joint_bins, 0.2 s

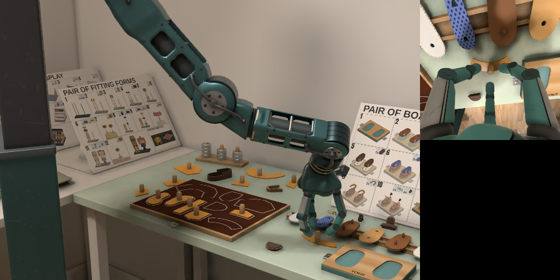R joints 25 32 46 38 -92 70, 508 -128 797, 0 0 -100, -16 -99 0, 40, tips 0 -28 152, 24 14 153, -25 15 152. Torso joints 749. Base. Camera -130 -1195 1349, 32 91 -27, 94 -33 -1

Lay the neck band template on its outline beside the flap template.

128 133 110 128 138 120 31 128 133 128 123 126 127 132 126 128 128 128 128 128
